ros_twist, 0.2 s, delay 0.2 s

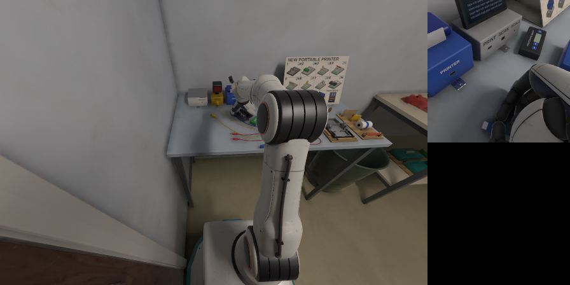R 770 -30 6, 29 36 -89, 38 -90 -24, 0, tips 25 56 152, 26 81 154, 9 61 99, -14 57 89, -30 56 80. Base. Camera 21 152 562, 68 -4 -73, -5 -100 0

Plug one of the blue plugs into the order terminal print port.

twist: {linear: {x: 0.000, y: 0.000, z: 0.000}, angular: {x: 0.00, y: 0.00, z: 0.00}}
gripper: {position: 0.005}
thumb: {thumb_x: 0.002, thumb_y: -0.007, thumb_z: 0.001}
index: {index_x: 0.000, index_y: 0.000, index_z: 0.000}
middle: {middle_x: 0.000, middle_y: 0.000, middle_z: 0.000}
ring: {ring_x: 0.000, ring_y: 0.000, ring_z: 0.012}
little: {little_x: 0.000, little_y: 0.000, little_z: 0.000}
cmd_vel: {linear: {x: 0.000, y: 0.000}, angular: {z: 0.00}}
